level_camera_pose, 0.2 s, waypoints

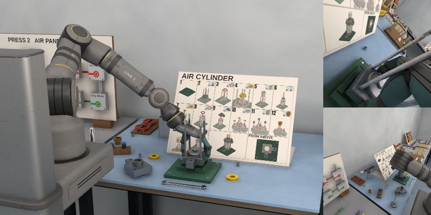R 94 562 1410, 4 100 -1, 94 -4 -33, 60, tips 12 3 104, 18 75 106, 3 76 105. Base. Camera 1414, -1 27 96, 100 2 0
R523640602504600499594496467060t500500500i500500500m500500500 B500500500

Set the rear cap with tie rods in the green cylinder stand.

R523643602504600499594496467045t501530496i499480499m500490499
